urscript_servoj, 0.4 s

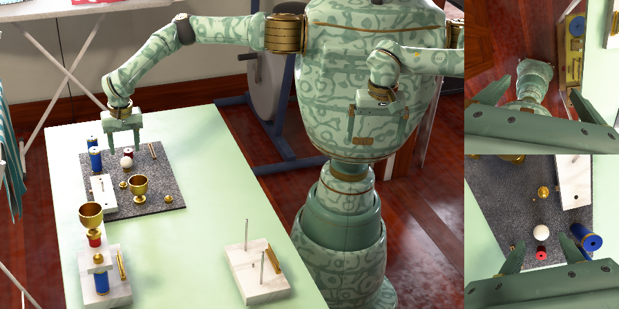R joints 113 120 -117 88 110 -93 -20, 166 -685 89, 1 0 -100, 34 -94 0, 60. L joints 111 11 -91 108 139 -105 130, 348 -16 282, 0 0 -100, 0 -100 0, 110. Torso joints 374. Base. Camera 1662 -314 1139, -82 -3 -58, -5 100 1
servoj([1.9678, 2.0878, -2.0453, 1.5395, 1.9143, -1.6210, -0.3568]) # right
rq_move(116) # right
servoj([1.9381, 0.1958, -1.5898, 1.8922, 2.4181, -1.8396, 2.2689]) # left
rq_move(0) # left
set_torso([0.374])
set_base([0.000, 0.000, 0.0000])

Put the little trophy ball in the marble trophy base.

servoj([1.9985, 2.0730, -2.1407, 1.5019, 1.8775, -1.5303, -0.4006]) # right
servoj([1.9381, 0.1947, -1.5900, 1.8909, 2.4183, -1.8399, 2.2686]) # left
set_base([0.000, 0.000, -0.0002])
